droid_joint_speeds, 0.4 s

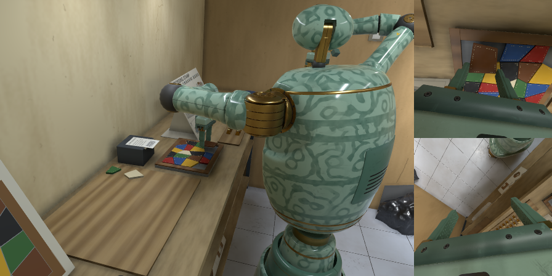R joints 29 134 -3 129 164 -96 55, 307 -363 310, 0 0 -100, 0 100 0, 110. L joints 97 18 -100 86 117 -95 122, 518 61 52, -1 1 -100, -43 90 1, 54. Torso joints 278. Base. Camera -384 827 585, 69 -60 -40, -64 -77 4

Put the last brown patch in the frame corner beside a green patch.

[0.00, 0.00, 0.00, 0.00, 0.00, 0.00, 0.00, 0.00, -0.03, -0.13, -0.04, -0.16, -0.03, 0.07, 0.24, 0.54, 0.000, 0.000, 0.000, 0.000]
